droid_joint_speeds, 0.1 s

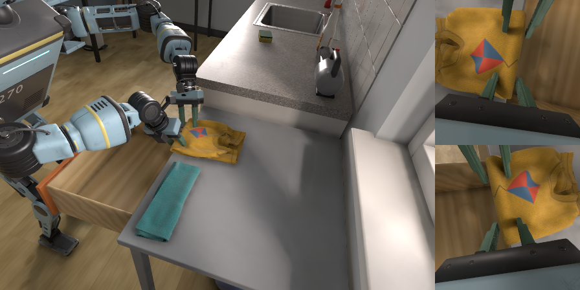R joints 113 11 -83 72 -102 63 -32, 637 55 818, 26 41 -87, 96 -1 28, 38. L joints 130 40 -110 87 -74 47 -54, 635 166 817, 25 -42 -87, -96 1 -28, 38. Torso joints 315. Base. Camera 931 -570 1437, -17 72 -67, 95 30 8

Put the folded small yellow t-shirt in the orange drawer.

[0.01, -0.02, 0.01, -0.07, 0.03, 0.00, -0.06, 0.72, -0.02, -0.03, 0.01, -0.06, 0.02, 0.01, -0.04, 0.72, 0.000, 0.000, 0.000, 0.00]
